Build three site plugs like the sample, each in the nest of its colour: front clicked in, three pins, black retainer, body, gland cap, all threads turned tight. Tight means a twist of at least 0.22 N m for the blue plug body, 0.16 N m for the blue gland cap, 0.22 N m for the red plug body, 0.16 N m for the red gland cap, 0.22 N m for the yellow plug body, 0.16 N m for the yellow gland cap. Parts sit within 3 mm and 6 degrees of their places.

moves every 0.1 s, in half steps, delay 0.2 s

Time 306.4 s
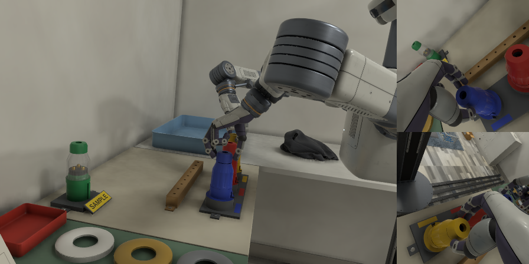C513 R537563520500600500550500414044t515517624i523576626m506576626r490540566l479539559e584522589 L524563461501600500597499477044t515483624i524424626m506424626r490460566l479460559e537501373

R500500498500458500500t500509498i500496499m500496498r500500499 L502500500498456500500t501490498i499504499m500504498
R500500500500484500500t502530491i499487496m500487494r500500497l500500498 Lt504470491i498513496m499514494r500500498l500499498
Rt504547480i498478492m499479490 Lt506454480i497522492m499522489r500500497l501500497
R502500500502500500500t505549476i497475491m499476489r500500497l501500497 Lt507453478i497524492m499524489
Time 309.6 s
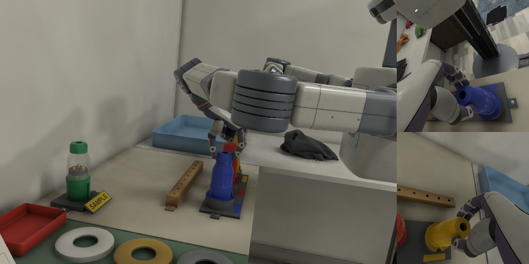C513 R537563520499600500422499563036t514521624i524572625m507573626r490543556l478542551e578508584 L524563461499600500401499487035t515479624i525429625m507428626r490457557l478458551e528518387

R500500500500414498500e581510559 L500500500500412500500
R502498500500396498500t501499500i500502500m500501500r500499502l500499501 L500498500500396500500
R502498502502390500500r500499504l500498504e599514557 L502498500500392500500i500499500r500501502l500500501
R502500502500394502500m500499500r500497505l501497504e588508541 L502500500502394500500i499499500r500502504l501502505
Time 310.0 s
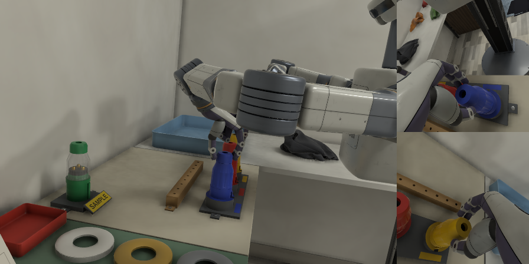C513 R537564520500600500406500533044t514517624i524576626m507577626r490543556l478542551e587509591 L523564461499600499412499453044t516483624i525424626m507423626r490457556l478458550e531517379

R498500502498402502500r500499506l501499505 L500500500502402500500i499500500l501502504
R498500502498408500500i500499500 L500500500502410500500t499499500m499501500r500502506l501502506e538466446
R498500502500412500500r500500504l500500503 L500498500502414500500
R498500502500416500500 L500498500500416500500r500500504l500500503
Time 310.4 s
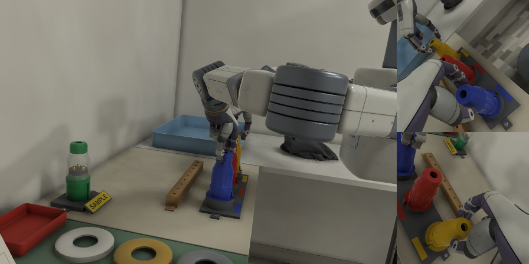C513 R537563520500600501408501461044t515517624i524577626m507577626r490540561l478539555e604511599 L523564461500600499466499406045t516483624i524423626m507423626r490459559l478460554e539515364

R498500502498420500500r500500502l500500502e482528496 L502500500500418500500r500500502l500500502e518460486
R498500502500420500500 L502500500500418500500r500500502
R500502500500416500500r500500501 L500500502500416500500r500500502l501500502e496488506
R500502500500416500500 L498500502500416500500
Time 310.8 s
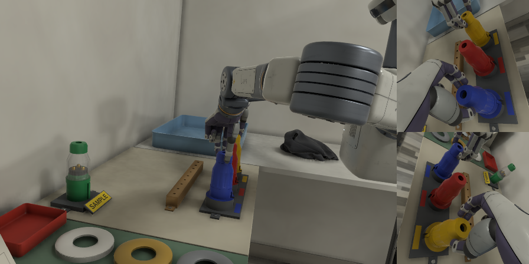C513 R537563520500600501446501416044t515517624i524576626m507577626r490540565l478539558e604514600 L524563461500600499524499403044t515483624i524424626m506424626r490459564l478461558e545507358

R498502500500410500500 L498500500502410500500
R498500500500402500500 L498498500500402502500
R500500498500394500500e420508453 L500498502500394502500
R500500500500390500500 L498498504500388502500
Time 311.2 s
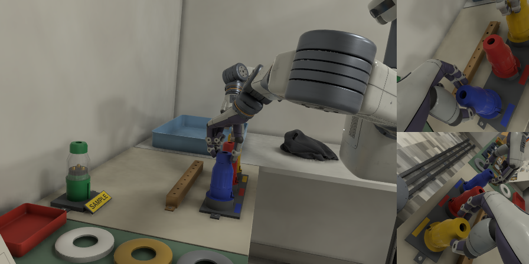C513 R537563520500600501502501400044t515517624i524576626m507577626r490540566l478539559e595519596 L524564461501600499574499433043t515483624i524424626m506424626r490460566l479461560e542504362

R500500500500392500500t500505500i500494500m500494500 L498500502500390500500t500495500i500506500m500506500e457478614
R500500500502408500500t499500500 L500500500498406500500
R500500500502436500500t500499500i500494500m500494499e456496462 L500500500498434500500t501500500i500506500m500506500
R500500498502466500500t500510498i499496499m500496498 L502500500498466500500t502490498i499504499m500504498
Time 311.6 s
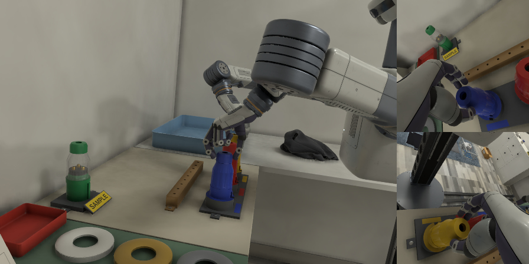C513 R537563520500600499570500429043t515518624i524575626m507576626r490540566l478539559e579521586 L524563462500600501600500502042t515482625i524425626m506425626r490459566l479461560e533500381

Rt503532491i498487496m499488495r500500498l501500498 Lt504469491i498513496m500514494r500500497l500500498
Rt505549480i497478492m499480491r500500497 Lt506452479i497522492m499522489
Rt505546481l501501497 Lt506450476i497525491m499525489l501500497
R502500500500502500500t504537486i498482494m500484494r500500497 L500498498500502500500t506450476i497526491m499526489r500500497l501500497
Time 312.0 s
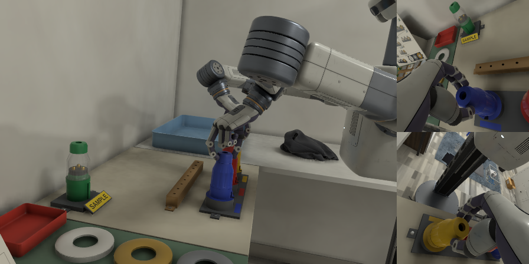C513 R537563520500600500588500453036t515520624i524571625m506570625r490540565l478539559e573520580 L524563461500600500595500532035t515479624i523429625m506428625r490459565l479461559e531499390

R502500500500522500500t504534488i498483495m500486495r500500497l501500498 L500498498500520500500t506452477i498525491m500525489
R502500500500546500500l500500498 L500500498500546500500t505456481i498523493m500522491r500500497l500500498
R500500500500576500500t505534488r500500497l500500498 L500500498500576498500t502462486i499519495m501518493r500500497l500500498
R500500500500602500500e572498557 L500500500500600498500t501470490i499514496m501514495l500500498e537514396
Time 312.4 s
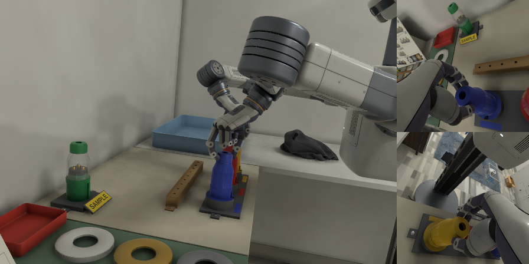C513 R537563520500600500586500448034t514521624i524571625m506570624r490540562l479540556e574520581 L524563462500600500596500527033t516478624i523430625m505429625r490460562l479461556e531499389

R500500500500614500500t505530490i498485496m499487496r500501497l500501498 L500500500500612500500t499478494i499510498m501510497r500499497l500499498
R500500502498614500500t504527492i498486497m499489497l500501498 L500500500502614500500t498484497i499507499m500507498l500499498e551520398
R500500502498604500500t504526493i498488497m499490497l500501498 L500500500502606500500t498489498i499504499m500505499r499499498l500499498e547510420
R502500502498594500500t504525493m500490497r500501498l500501498 L500500498502594500500t499488498i499505499m500507499r499499498
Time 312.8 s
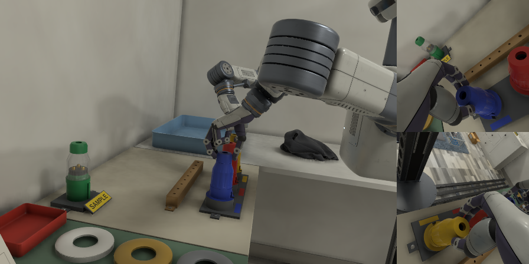C513 R537563520500600501538501408034t514521624i524571625m506570625r490540559l479540553e586520591 L524563462501600499594499465034t516479624i524430625m506429625r491460559l479460553e537502371

R502500500498588500500t503523494m500490497 L498502498502588500500t500482496i499508498m500509497l500499499
R500500500498584502500t504525493r499501499e550482518 L498502500502584500500t501473492i499513497m500514495r500498499
R500500500500584502500t504530490i498484495m500487495r499502499 L498500500502584500500t502465488i498517495m499518493
R502498500500584500500t504532489i498483495m500486495 L498500500502584500500t502462486i498518495m499519493e488540508
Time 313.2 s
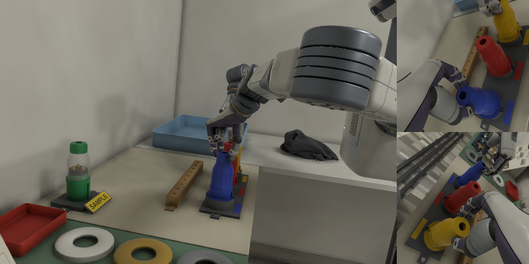C513 R537564520501600501472501404035t515521624i523572625m506571625r490541556l478542551e600518599 L524563462500600499551499414035t515479624i524429625m506428626r490458556l478459551e544504359

R502498500498586500500t504535488i498481495m500485495 L498500500502584498500
R502500500498588500500t505538486i498480494m500483494 L498500500500588498500t502464487m500518493
R502500498500592502500 L498500502500594500500t501468489i498516496m500517494
R502500498500598500500t505535487m500484494 L498500502502598500500t500471491i498514496m500514495
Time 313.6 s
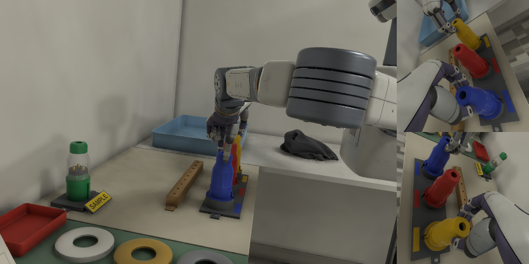C513 R537564520501600501429501430034t514522624i523571625m506571625r490543556l478542551e606516601 L524563461500600500502500400034t515478624i524430625m506429625r490457556l478458551e543510359

R500500498500604500500t505533489i498481495 L498500502502604498500t500475493i498512497m500512496
R500500498500610500500t505531490i498483495m500486495 L498500502500610498500t499478494i498510498m500511497e455512590
R502500498500612502500t505529491i498484496m499487496 L500500502500612500500t498480495
R500500500500596502500t506527492i498485496m499487496e409486437 L500500502500596500500t496480495i499510498m500510497
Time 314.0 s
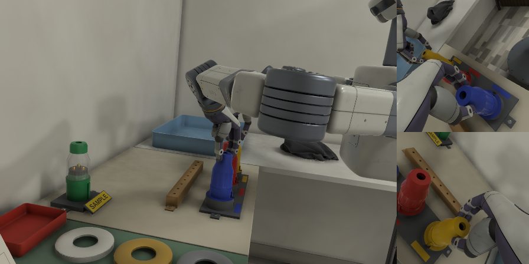C513 R537564521501600500401501488034t514522624i523572625m506571625r490543556l478542551e597514597 L524563461500600500441500419034t515478624i524430625m506429625r490457556l478458551e535517370

R500500500500574500500t508525493i498486497m499487496e434478449 L500500500500574498500t494478494i499513497m500511496
R502500500502542500500t509524493i498487497m500488496 L500500500498542500500t492474492i499514496m500512495
R502500502t512523494i498489497 L502500500498518500500t489471490i499517495m501513495
Rt513522494m499488496 L500500500500506500500t488468488i499519494m501515494
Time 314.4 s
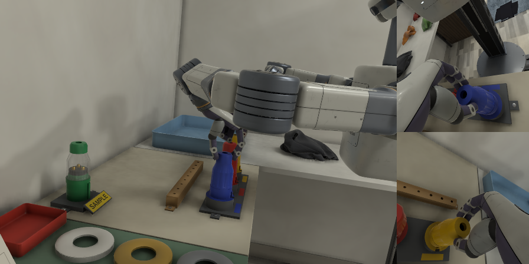C513 R537564520500600499419500558034t509522624i524571625m506572625r490543556l478542551e580511586 L524563462500600500402501480034t523478624i523428626m505430625r490457556l478458551e529518386

Rt514522494 Lt488465486i498520494m501517493
Rt513523494i497488497 Lt491466487
Rt506511499i498494499m500494499 Lt494484496i499509498m501508497
Rt498500500i499500500m501500500e502484500 Lt500501500i500499500m501500500
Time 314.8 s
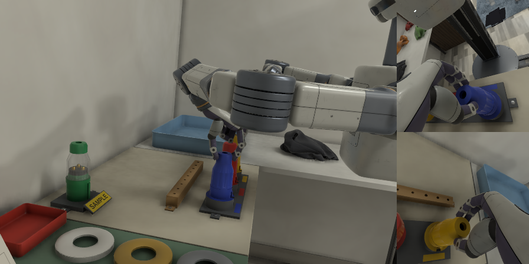C513 R537564520500600500422499563034t510522623i526571625m506572625r490543556l478542551e578510584 L524564461500600500401500487032t523477624i524429625m505430625r490457556l478458551e528518388

Rt498498500i500502500m501503500 Lt500503500i500498500m500498500
Rt499496500i500504500m501505500 Lt499505500i500496500m500496500
Rt501492500i500508500m500509500r500498502l500499502 Lt496507500i500493500m500492500r500502502l500501501
R500500500t504493500i498508500m500505500r500499504l500499503 Lt493507500m501491500r500501504l500501503
